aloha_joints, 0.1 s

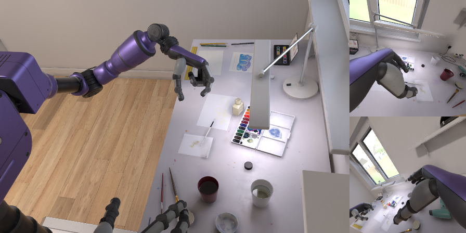R joints 38 26 -30 137 37 -63 86, 643 11 1134, 10 92 -37, 98 -4 17, 168, tips 26 -18 216, 37 182 218, 7 183 219, -22 184 213, -49 181 180. L joints 3 47 34 102 86 -80 19, 649 656 930, 11 -72 -69, -99 -17 1, 50, tips 27 -24 218, 28 -122 206, 11 -76 130, -17 -70 116, -37 -68 105. Torso joints 393. Camera 900 -321 1892, -24 64 -73, 97 20 -14
[0.061, 0.812, 0.597, 1.787, 1.507, -1.400, 0.337, 0.29, 0.027, -0.024, 0.218, 0.028, -0.122, 0.206, 0.011, -0.076, 0.130, -0.017, -0.070, 0.116, -0.037, -0.068, 0.105, 0.664, 0.461, -0.520, 2.389, 0.640, -1.095, 1.495, 1.00, 0.026, -0.018, 0.216, 0.037, 0.182, 0.218, 0.007, 0.183, 0.219, -0.022, 0.184, 0.213, -0.049, 0.181, 0.180, 0.393]

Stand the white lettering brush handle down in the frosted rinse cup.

[0.109, 0.842, 0.481, 1.742, 1.484, -1.391, 0.214, 0.23, 0.027, -0.035, 0.216, 0.029, -0.119, 0.198, 0.011, -0.076, 0.130, -0.018, -0.070, 0.116, -0.037, -0.068, 0.105, 0.664, 0.462, -0.519, 2.388, 0.645, -1.092, 1.493, 1.00, 0.026, -0.018, 0.216, 0.037, 0.182, 0.218, 0.007, 0.183, 0.219, -0.022, 0.184, 0.213, -0.049, 0.181, 0.180, 0.393]
